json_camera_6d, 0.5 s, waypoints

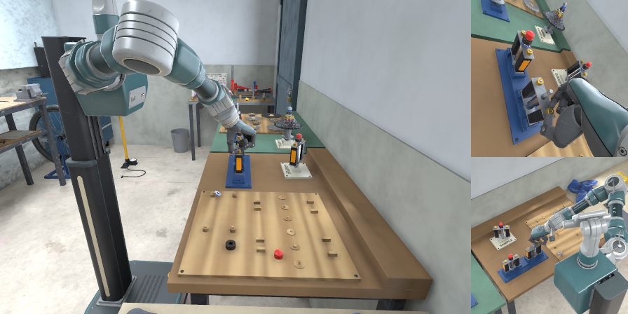R 13 -12 908, -1 92 38, 73 -26 64, 3, tips 17 33 107, 18 59 108, 6 43 74, -10 40 66, -21 39 59. Base. Camera 440, 1 -92 -38
{"arm": {"position": [0.013, -0.012, 0.908], "rotation": [-0.686, -0.284, 0.670, 0.727, -0.257, 0.637], "gripper": 0.003, "thumb": [0.017, 0.033, 0.107], "index": [0.018, 0.059, 0.108], "middle": [0.006, 0.043, 0.074], "ring": [-0.010, 0.040, 0.066], "little": [-0.021, 0.039, 0.059]}, "base": [0.000, 0.000, 0.000]}

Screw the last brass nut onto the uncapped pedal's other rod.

{"arm": {"position": [0.012, -0.011, 0.906], "rotation": [0.283, -0.363, 0.888, 0.959, 0.116, -0.258], "gripper": 0.000, "thumb": [0.019, 0.044, 0.101], "index": [0.020, 0.048, 0.102], "middle": [0.006, 0.043, 0.068], "ring": [-0.010, 0.040, 0.061], "little": [-0.020, 0.040, 0.054]}, "base": [0.000, 0.000, 0.000]}
